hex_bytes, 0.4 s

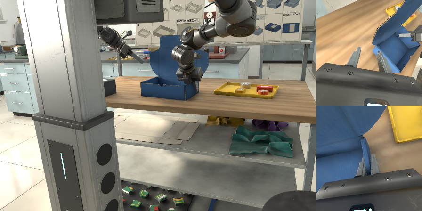R 158 302 1225, 29 83 47, 86 -2 -51, 9. L -103 180 1411, 75 65 7, 15 -7 -99, 45. Base. Camera 331, -2 29 96, 100 5 0

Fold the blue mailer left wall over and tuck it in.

800800800800800800F2CA025549E166689C99E966800800800
